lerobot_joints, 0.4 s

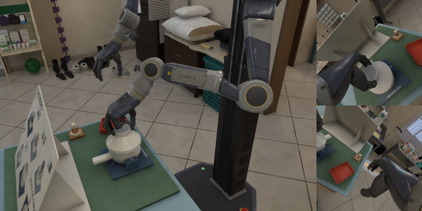R joints 63 83 -120 119 28 -56 82, 433 -212 216, 0 0 -100, 100 0 0, 68, tips 15 6 124, 24 88 126, 6 88 125, -10 40 66, -21 39 59. L joints 41 29 -78 94 11 -66 30, 503 79 150, 0 -1 -100, -98 22 0, 47, tips 16 -14 124, 24 -76 126, 6 -77 125, -10 -42 56, -22 -42 51. Torso joints 737. Base. Camera 716 771 666, -39 -76 -52, -88 47 -3
{"right_j1.pos": 62.6, "right_j2.pos": 83.3, "right_j3.pos": -120.2, "right_j4.pos": 118.7, "right_j5.pos": 27.9, "right_j6.pos": -55.6, "right_j7.pos": 82.3, "right_grip.pos": 71, "right_thumb_x.pos": 15.2, "right_thumb_y.pos": 5.6, "right_thumb_z.pos": 124.3, "right_index_x.pos": 23.7, "right_index_y.pos": 88.3, "right_index_z.pos": 125.6, "right_middle_x.pos": 5.8, "right_middle_y.pos": 88.4, "right_middle_z.pos": 125.3, "right_ring_x.pos": -9.8, "right_ring_y.pos": 40.2, "right_ring_z.pos": 66.3, "right_little_x.pos": -21.3, "right_little_y.pos": 39.4, "right_little_z.pos": 59.4, "left_j1.pos": 41.2, "left_j2.pos": 29.1, "left_j3.pos": -78.4, "left_j4.pos": 93.9, "left_j5.pos": 11.1, "left_j6.pos": -65.9, "left_j7.pos": 30.2, "left_grip.pos": 49, "left_thumb_x.pos": 15.7, "left_thumb_y.pos": -14.1, "left_thumb_z.pos": 124.3, "left_index_x.pos": 24.1, "left_index_y.pos": -76.0, "left_index_z.pos": 125.6, "left_middle_x.pos": 6.0, "left_middle_y.pos": -76.7, "left_middle_z.pos": 125.5, "left_ring_x.pos": -10.4, "left_ring_y.pos": -42.2, "left_ring_z.pos": 56.0, "left_little_x.pos": -22.0, "left_little_y.pos": -41.7, "left_little_z.pos": 51.0, "t1.pos": 737.4, "forward.pos": 0.0, "left.pos": 0.0, "turn_left.pos": 0.0}

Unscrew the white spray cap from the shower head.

{"right_j1.pos": 62.7, "right_j2.pos": 83.2, "right_j3.pos": -120.3, "right_j4.pos": 118.7, "right_j5.pos": 27.8, "right_j6.pos": -55.5, "right_j7.pos": 82.3, "right_grip.pos": 70, "right_thumb_x.pos": 15.3, "right_thumb_y.pos": 5.7, "right_thumb_z.pos": 124.3, "right_index_x.pos": 23.4, "right_index_y.pos": 87.9, "right_index_z.pos": 125.6, "right_middle_x.pos": 5.8, "right_middle_y.pos": 88.3, "right_middle_z.pos": 125.3, "right_ring_x.pos": -9.8, "right_ring_y.pos": 40.9, "right_ring_z.pos": 65.9, "right_little_x.pos": -21.1, "right_little_y.pos": 39.5, "right_little_z.pos": 59.3, "left_j1.pos": 11.7, "left_j2.pos": 31.2, "left_j3.pos": -62.4, "left_j4.pos": 83.8, "left_j5.pos": -9.6, "left_j6.pos": -95.9, "left_j7.pos": 83.7, "left_grip.pos": 34, "left_thumb_x.pos": 19.6, "left_thumb_y.pos": -49.1, "left_thumb_z.pos": 114.9, "left_index_x.pos": 21.2, "left_index_y.pos": -54.5, "left_index_z.pos": 120.1, "left_middle_x.pos": 5.8, "left_middle_y.pos": -55.2, "left_middle_z.pos": 118.5, "left_ring_x.pos": -10.0, "left_ring_y.pos": -43.1, "left_ring_z.pos": 55.6, "left_little_x.pos": -21.4, "left_little_y.pos": -40.9, "left_little_z.pos": 51.2, "t1.pos": 737.9, "forward.pos": -0.1, "left.pos": 0.1, "turn_left.pos": 0.0}
